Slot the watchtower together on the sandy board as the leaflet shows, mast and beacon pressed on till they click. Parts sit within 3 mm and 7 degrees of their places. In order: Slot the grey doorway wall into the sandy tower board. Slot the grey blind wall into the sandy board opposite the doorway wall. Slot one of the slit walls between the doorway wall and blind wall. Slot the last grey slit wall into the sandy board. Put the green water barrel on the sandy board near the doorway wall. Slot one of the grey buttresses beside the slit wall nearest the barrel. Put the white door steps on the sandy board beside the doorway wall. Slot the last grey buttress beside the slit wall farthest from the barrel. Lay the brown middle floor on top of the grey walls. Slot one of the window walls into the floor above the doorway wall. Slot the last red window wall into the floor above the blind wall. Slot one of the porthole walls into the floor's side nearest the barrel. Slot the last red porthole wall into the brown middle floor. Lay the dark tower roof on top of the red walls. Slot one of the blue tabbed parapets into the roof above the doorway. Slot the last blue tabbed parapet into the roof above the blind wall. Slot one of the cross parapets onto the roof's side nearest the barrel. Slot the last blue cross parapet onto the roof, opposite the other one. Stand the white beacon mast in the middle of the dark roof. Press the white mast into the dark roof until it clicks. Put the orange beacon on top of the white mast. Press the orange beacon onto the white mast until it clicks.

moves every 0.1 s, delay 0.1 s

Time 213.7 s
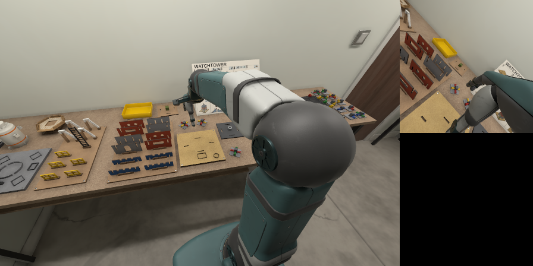C543 R487605391499600500469500595096t515488623i521606624m504606625e527533282 E482543

hold
R500498500
R500494500e500493500
R500487500e500486500
R500481500e500481500
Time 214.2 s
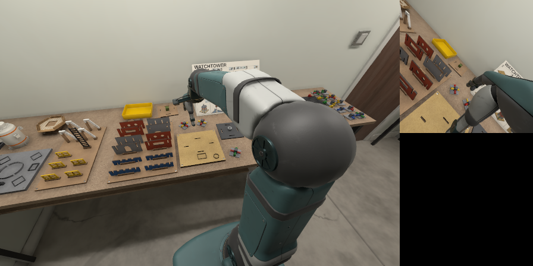C543 R487604391499600500469500595096t515488623i521606624m504606625e527533282 E482543

R500477500e500480499
R500475500e500479499
R500476500e500479499
R500478500e500479500
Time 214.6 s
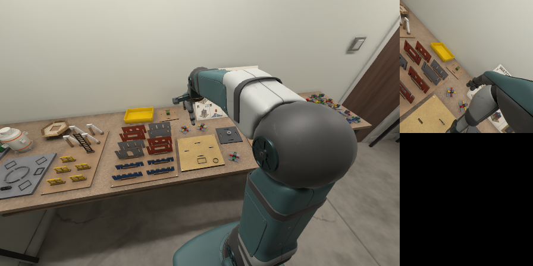C543 R487603390499600500469500595096t515488623i521606624m504606625e527533282 E482543

R500479500e500479500
R501479500e500479500
R501480500e500479500
R500480500e500479500
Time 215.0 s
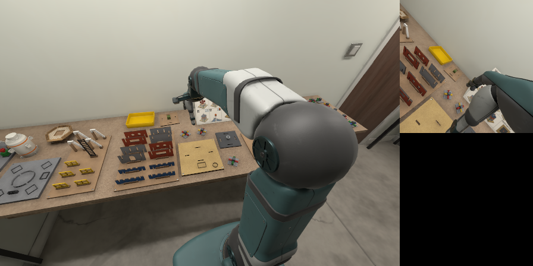C543 R487603390500600500469500595096t515488623i521606624m504606625e527533282 E482543

R500479500e500479500
R500480500e500479500
R500480500e500479500
R500479500e500479500
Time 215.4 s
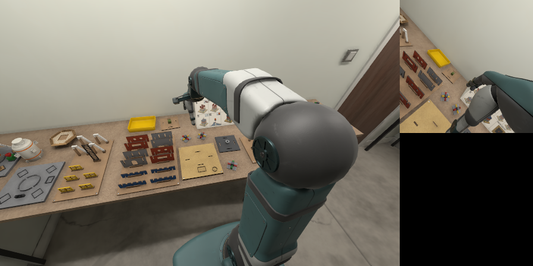C543 R487603390500600500469500595096t515488623i521606624m504606625e527534282 E482543

R500480500e500479501
R500484500e500479501
R500490500e499485502
hold
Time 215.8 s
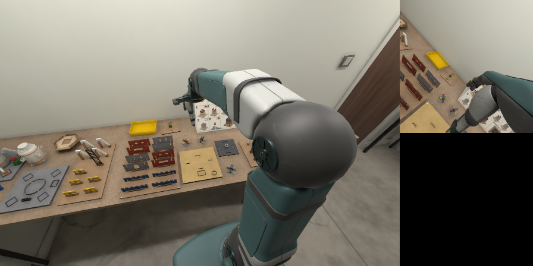C543 R487605390499600500469500595096t515488623i521606624m504606625e527533282 E482543

R500500500
hold
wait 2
E507501
E523502
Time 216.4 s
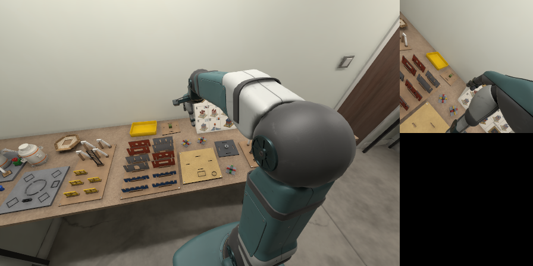C543 R487605390500600500469500595096t515488623i521606624m504606625e527533282 E482543

E545504
E571506
E597508
E620510
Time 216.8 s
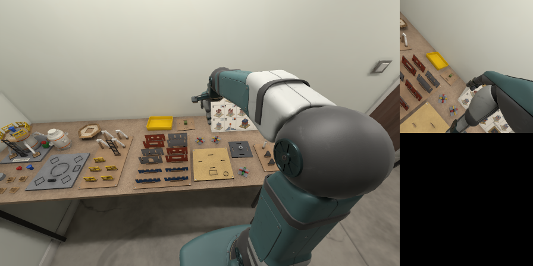C544 R512604390499600500485500599096t515488623i521606624m504606625e535533277 E491544

E640512
E656513
E668514
E676514
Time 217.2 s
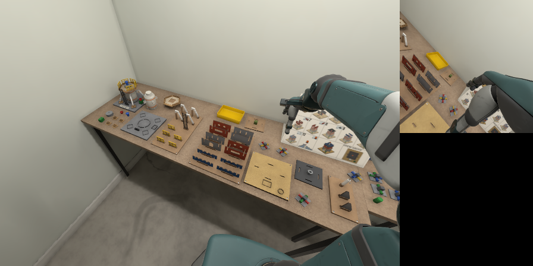C547 R607603349500600500548500588096t515488623i521606624m504606625e556532246 E529547

E679515
E676515
E669514
E657513
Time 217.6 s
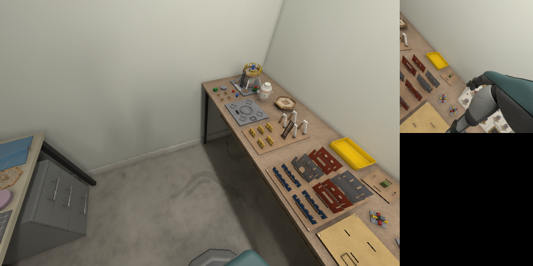C551 R658602240500600500596500529096t515488623i521606624m504606625e550531202 E573551

E642512
E622510
E598508
E572506
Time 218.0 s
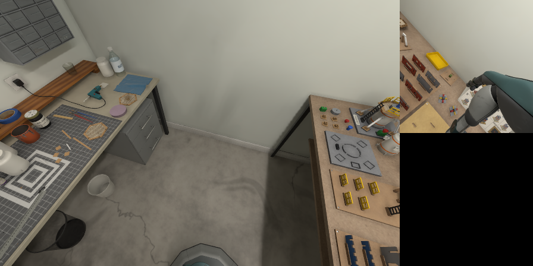C554 R639601156500600500597500475096t515488623i521606624m504606625e526530181 E605554

E545504
hold
hold
hold
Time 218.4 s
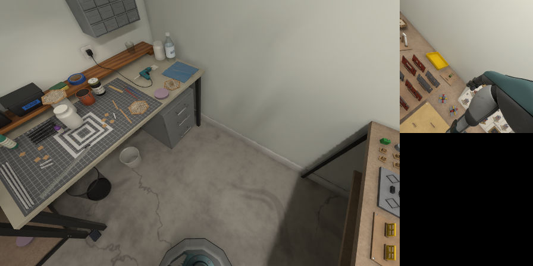C555 R615601123500600500587500451096t515488623i521606624m504606625e512529175 E620555

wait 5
Ri501500500
Ri502500500m501500500
Rm502500500
Rm502500500
hold
Ri501500500
hold
Rt500502501i501497501m500498500
R504505507500499500500t500511501i500485501m500488500
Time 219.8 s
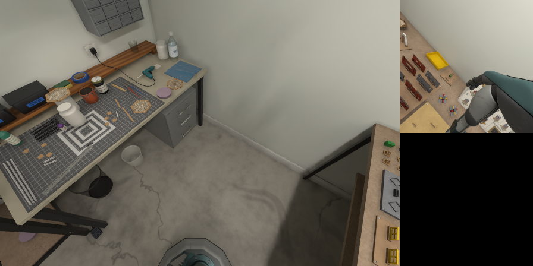C555 R614601122500600500587500450096t515488623i524605624m506606625e512529175 E620555

R510512517501497499500t500512501
R517520528501495499500t500512501i500488500m500488500
R522524536502493499500t500508501i500490500m500488500
R524527540502493499500t500504499i500489500m500488500
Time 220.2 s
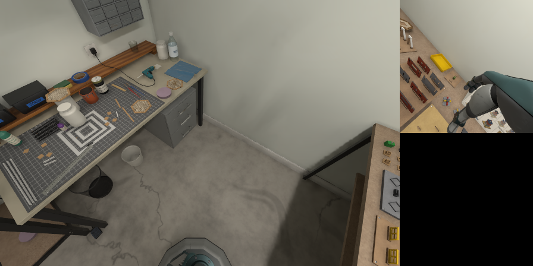C555 R618606129501600501589500454078t515499625i524590626m506594625e514530175 E620555

R525528542502493499500t500502498i500489500m500488500
R524527542502493498500t500507499i500489500m500488500
R524526543502493498500t500510500i500488500m500488500
R523526544502493499500t500511500i500487500m500488500
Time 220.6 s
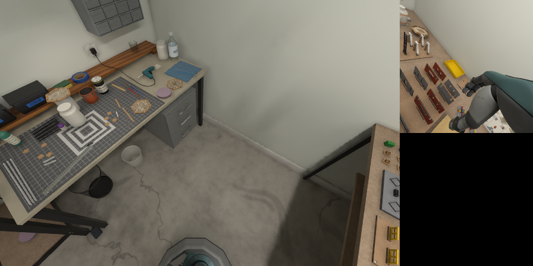C555 R630619148502600505594499465055t515507625i524576626m506578625e524532175 E620555

R524526545502493499500t500511500i500487500m500488500
R524525545502493499500t500511500i500494500m500489500
R523525545503494499500t500511500i500496500m500494500
R522524545503494499500t500511500m500496500
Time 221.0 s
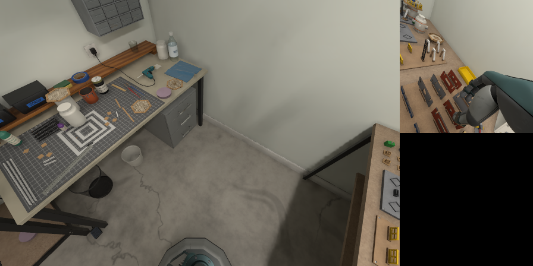C555 R639629164502600507597500474031t515518625i524563626m506565626e532534176 E620555

R522523545502493499500t500504499i500497499m500498499
R522523546502493499500t501514496i499492497m500492497
R521523547502494499500t500505500i500499500m501500500
R521522546502494499500t501515496i499494498m500494497
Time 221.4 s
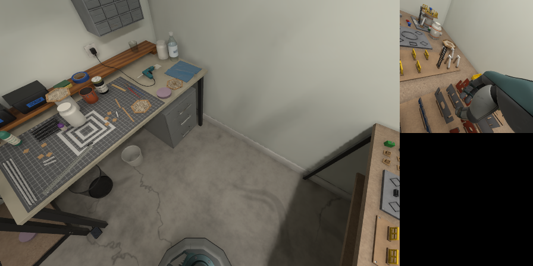C555 R648640183502599511599500484016t516529624i524559625m506560625e544540180 E620555

R521522546502494499500t503525490i498489496m499489495
R521522547502495499500t499498501i500503501m500503501
R520520546502495500500
R515516538502496500500
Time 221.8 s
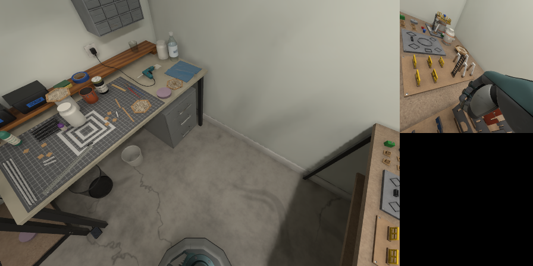C555 R658651205501599514600500494000t516542621i523556624m506555623e558550188 E620555

R511511528502497499500
R506506515
R502502506
hold
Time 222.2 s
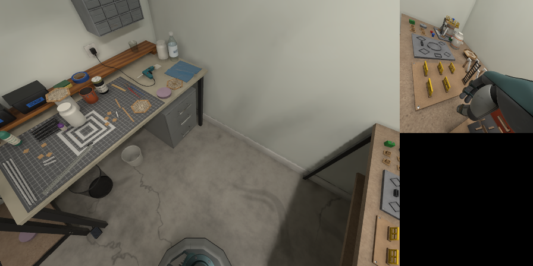C555 R663655215501599516600499497013t515533624i524561626m506561625e562554191 E620555

R499500500500500500500
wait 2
E498500
E489499
E472499
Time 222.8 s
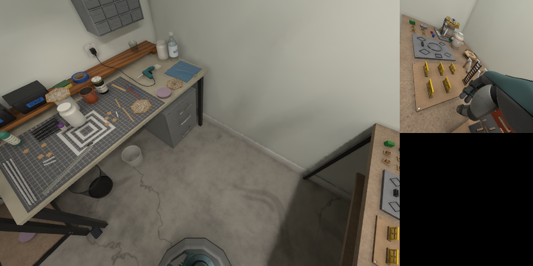C555 R663655216501599516600499498013t515533624i524561626m506561625e562553192 E620555

E451498
E429496
E407495
E387494
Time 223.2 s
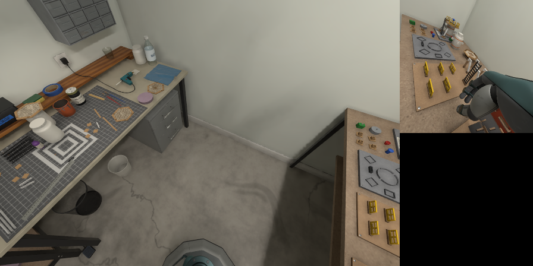C555 R663655245498599516599499515013t515533624i524561626m506561625e568554203 E610555

E368493
E352493
E338492
E328491
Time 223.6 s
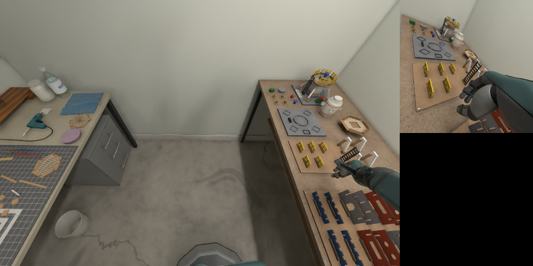C553 R634656327490599513577499564013t515533624i524561626m506561625e573554243 E579553

E319491
E315491
E314491
E316491
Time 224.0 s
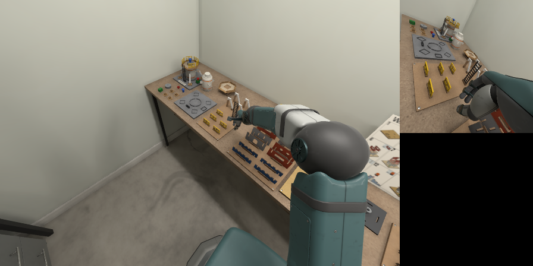C550 R513656396484599501501499600013t515533624i524561626m506561625e539555296 E529550

E321491
E330491
E342492
E355493
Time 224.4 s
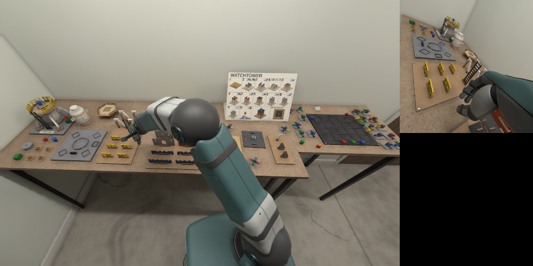C548 R406657368487599491438499578013t515533624i524561626m506561625e489555307 E490548

E372494
E391494
E412495
E434496
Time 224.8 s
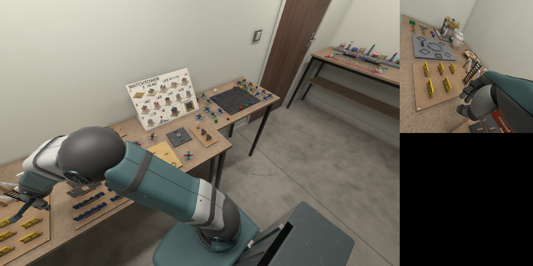C547 R342658286495599485403499525013t515533624i524561626m506561625e446556286 E453547

E457498
hold
hold
hold
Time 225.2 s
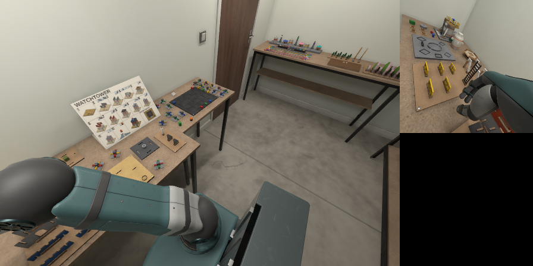C546 R335658255498599484400499507013t515533624i524561626m506561625e436556275 E442546

hold
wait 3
B500500497
B500500490
B500500478
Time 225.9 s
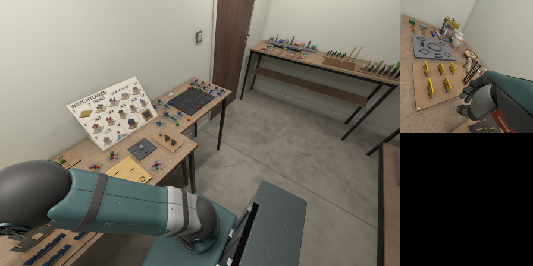C546 R335658254498599484400499506013t515533624i524561626m506561625e436556275 E442546

R500499501 B500500466
B500500455
R500500501 B500500446
R500500501 B500500438
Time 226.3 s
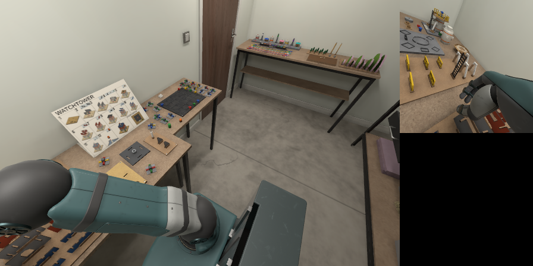C546 R335658254498599484400499506013t515533624i524561626m506561625e436556277 E442546

R500500501 B500500432
R500500501 B500500427
B500500424
B500500421
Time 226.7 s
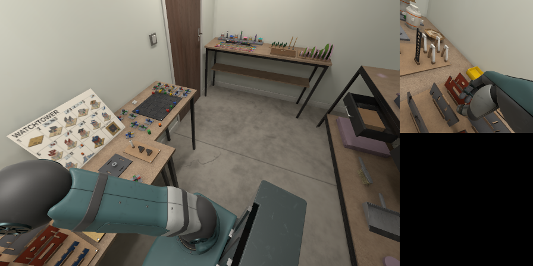C546 R334658255498599484400499506013t515533624i524561626m506561625e436556277 E442546

B500500422
B500500424
B500500428
B500500433
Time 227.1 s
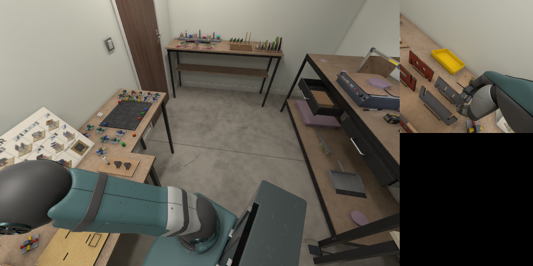C546 R335658255498599484400499506013t515533624i524561626m506561625e436556277 E442546

B500500440
B500500449
B500500458
R500500500 B500500469
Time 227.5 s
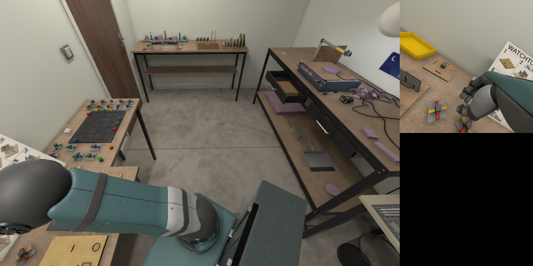C546 R335658255498599484400499506013t515533624i524561626m506561625e436556275 E442546

R500500499 B500500480
B500500491
R500499499 B495500499
B484500501
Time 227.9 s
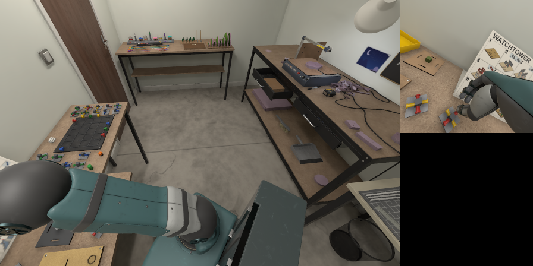C546 R334658254498599484400499506013t515533624i524561626m506561625e436556275 E442546

B472500501
B461500500
B452500500
B444500500
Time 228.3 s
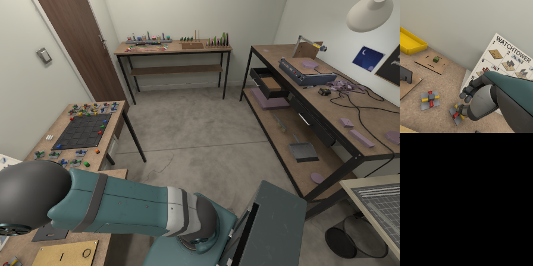C546 R335658254499599484400500506013t515533624i524561626m506561625e439556273 E442546

B438500500
B435500500
B435500500
B437500500
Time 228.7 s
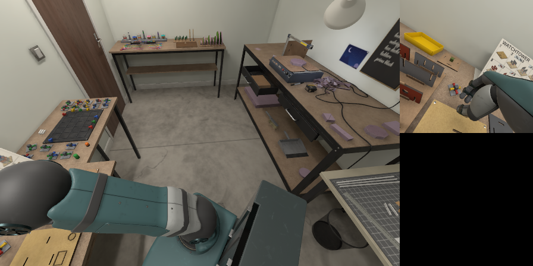C546 R334658254499599484400499506013t515533624i524561626m506561625e436556275 E442546

B440500500
B446500500
B455500500
B464500499
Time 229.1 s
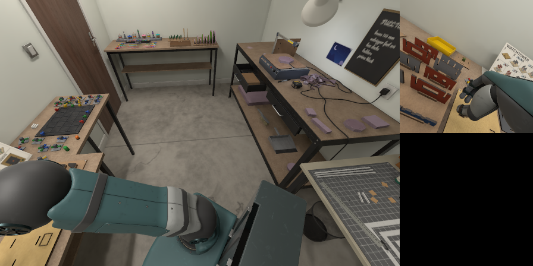C546 R334657254498599484400499506013t515533624i524561626m506561625e438556274 E442546

R499501501 B476500499
B488500500
hold
hold
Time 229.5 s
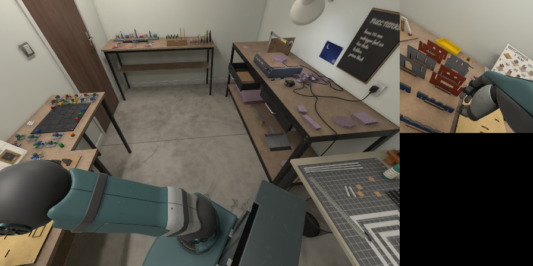C546 R334657254498599484400499506013t515533624i524561626m506561625e436556275 E442546

hold
hold
E502500
E514500
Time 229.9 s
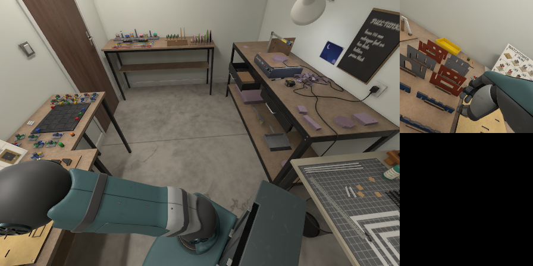C546 R334658254498599484400499506013t515533624i524561626m506561625e436556275 E442546

E536501
E563502
E591504
E617504
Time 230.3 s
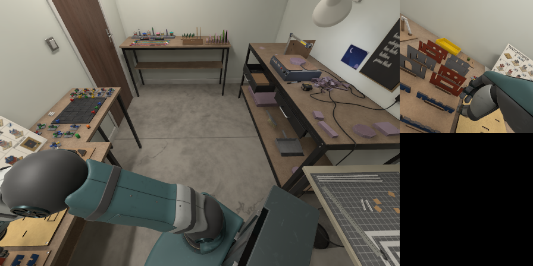C546 R341658282496599485403499523013t515533624i524561626m506561625e445556285 E452546

E639505
E656506
E665506
E670506
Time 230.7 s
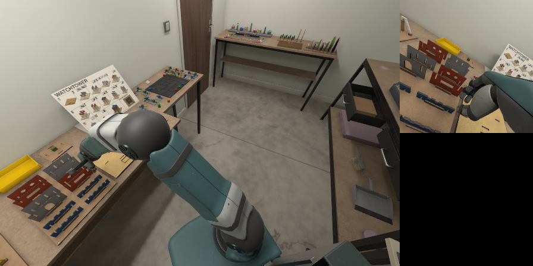C547 R386657353489599489426499568013t515533624i524561626m506561625e478556304 E481547

E667506
E657506
E642505
E621504
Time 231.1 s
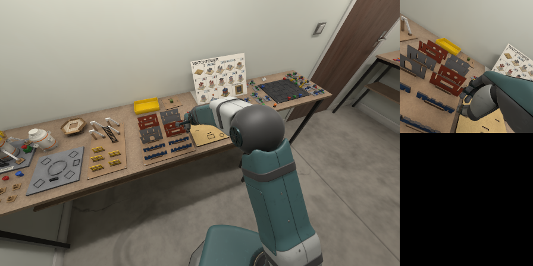C549 R508657397484599500498499600013t515533624i524561626m506561625e537555297 E527549

E596503
E566503
hold
hold
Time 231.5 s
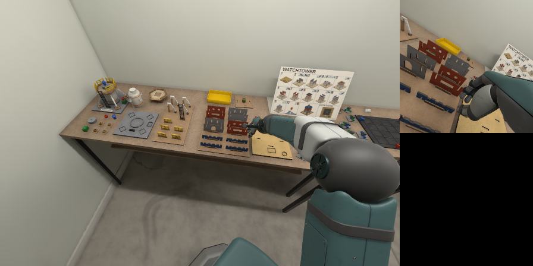C550 R572656380486599506538499593013t515533624i524561626m506561625e560555277 E551550

hold
hold
hold
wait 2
R490500507500499500500
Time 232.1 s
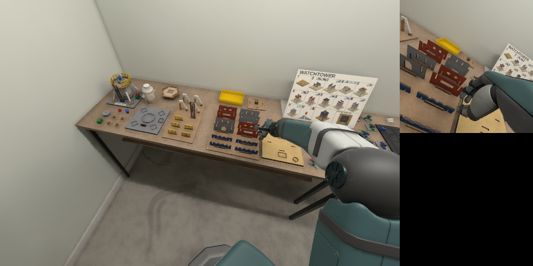C550 R577656377486599507541499591013t515533624i524561626m506561625e561555275 E552550

R478500515500497501500
R466500523500495501500
R459499527501495501500
R457499528501495502500
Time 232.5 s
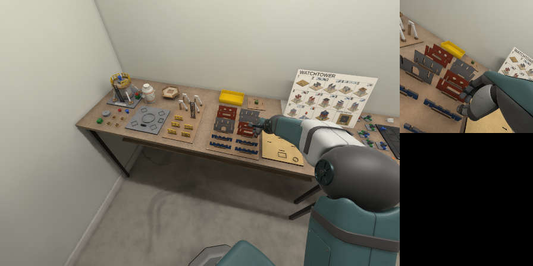C550 R566656385484599506535500594013t515533624i524561626m506561625e557559279 E552550

R456499529501495502500
R456499529501495502500
R457499528501495502500
R461501526501496501500
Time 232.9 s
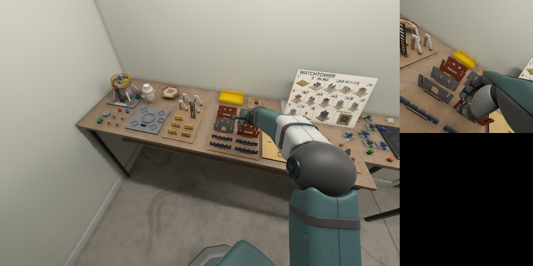C550 R548656397481598505528500596013t515533624i524561626m506561625e550568287 E552550

R467503521500497501500
R480507512500498501500
R493509504
R499506500
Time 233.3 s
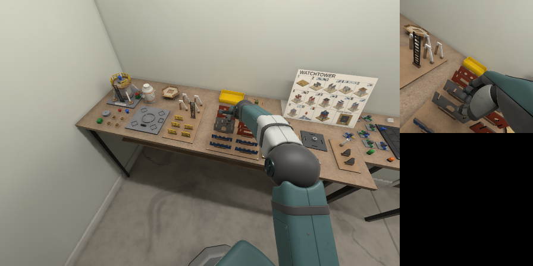C550 R537658404480598504524501597013t515533624i524561626m506561625e546575291 E552550

R500502500
hold
hold
R500507500
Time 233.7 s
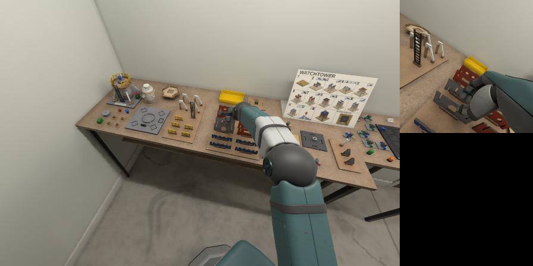C550 R536659405480598505524500597013t515533624i524561626m506561625e546576291 E552550

R500515500
R500517501
R500513500
R500507500
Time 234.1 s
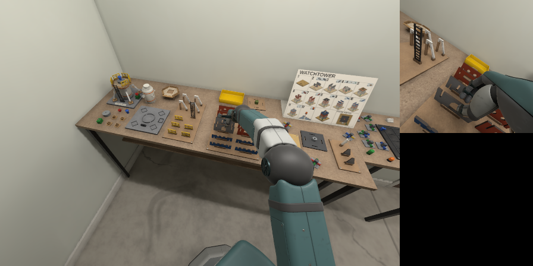C550 R536665405479598505524500597013t515533624i524561626m506561625e546579293 E552550

hold
hold
Rt500504500i500494500m500495500
hold
